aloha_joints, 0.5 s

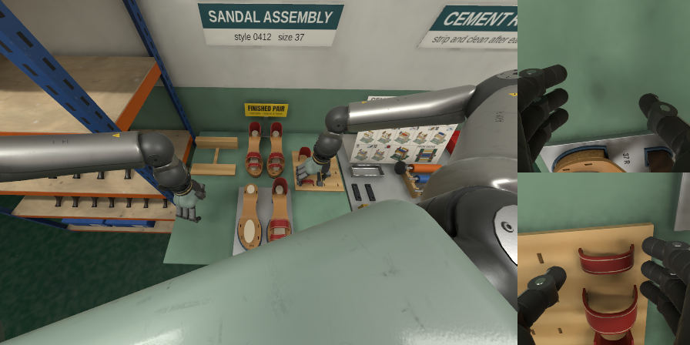R joints 95 67 -124 119 -63 -12 70, 391 -352 61, 0 -1 -100, 36 93 0, 69, tips 0 -44 145, 23 42 147, 0 42 147, -23 42 147. L joints 93 28 -113 118 -70 -8 -37, 412 113 97, 0 1 -100, 82 -57 0, 65, tips 0 42 145, 23 -41 146, 0 -41 147, -23 -41 147. Torso joints 831. Base. Head -19 58. Camera 119 -24 703, 50 -17 -85, -33 -94 0
[1.622, 0.488, -1.972, 2.054, -1.224, -0.138, -0.642, 0.52, 0.000, 0.042, 0.145, 0.023, -0.041, 0.146, 0.000, -0.041, 0.147, -0.023, -0.041, 0.147, 1.661, 1.165, -2.163, 2.078, -1.103, -0.215, 1.219, 0.55, 0.000, -0.044, 0.145, 0.023, 0.042, 0.147, 0.000, 0.042, 0.147, -0.023, 0.042, 0.147, 0.831, 0.000, 0.000, 0.000, -0.334, 1.013]

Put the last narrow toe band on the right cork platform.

[1.622, 0.488, -1.972, 2.055, -1.224, -0.138, -0.641, 0.52, 0.000, 0.043, 0.145, 0.023, -0.041, 0.146, 0.000, -0.041, 0.147, -0.023, -0.041, 0.147, 1.590, 1.129, -2.171, 2.023, -1.034, -0.245, 1.194, 0.55, 0.000, -0.045, 0.145, 0.023, 0.042, 0.147, 0.000, 0.043, 0.147, -0.023, 0.042, 0.147, 0.831, 0.000, 0.000, 0.000, -0.335, 1.013]
